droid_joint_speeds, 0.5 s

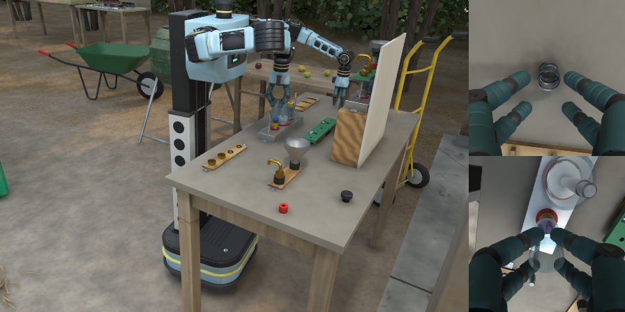R joints 105 14 -105 120 98 -75 92, 296 10 982, -1 -3 -100, 98 19 -2, 5, tips 19 -10 130, 19 11 130, -19 15 130, -19 -16 130. L joints 83 70 -103 76 -88 70 -83, 479 481 877, -1 0 -100, 2 -100 0, 33, tips 19 24 131, 19 -24 131, -19 -24 131, -19 25 131. Torso joints 735. Base. Camera 717 -1401 1481, -35 82 -46, 91 41 3

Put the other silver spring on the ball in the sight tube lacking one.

[-0.11, -0.05, -0.13, -0.03, -0.16, 0.09, 0.04, 1.00, 0.000, 0.000, 0.000, 0.000, 0.000, 0.000, 0.000, 0.000, 0.000, 0.000, 0.000, 0.000, -0.02, -0.01, 0.00, -0.01, 0.00, -0.02, 0.00, 0.82, 0.000, -0.013, 0.000, 0.000, 0.013, 0.000, 0.000, 0.017, 0.000, 0.000, -0.013, 0.000, 0.000, 0.000, 0.000, 0.000]
